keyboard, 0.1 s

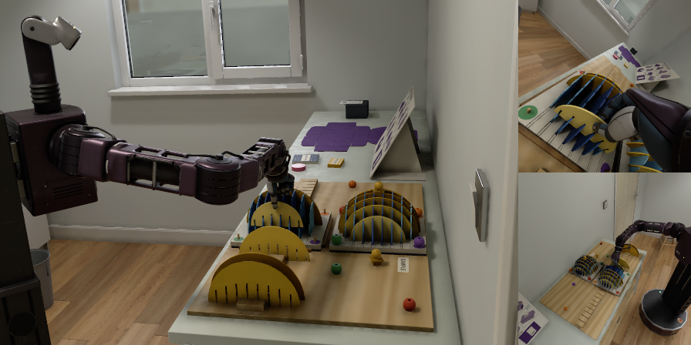R 15 556 1494, 1 100 3, 21 -3 98, 0, tips 18 34 103, 18 45 104, 5 33 54, -8 32 49, -18 32 46. Base. Camera 683, -2 30 95, 100 6 0

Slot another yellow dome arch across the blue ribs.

> f5 i4 l1
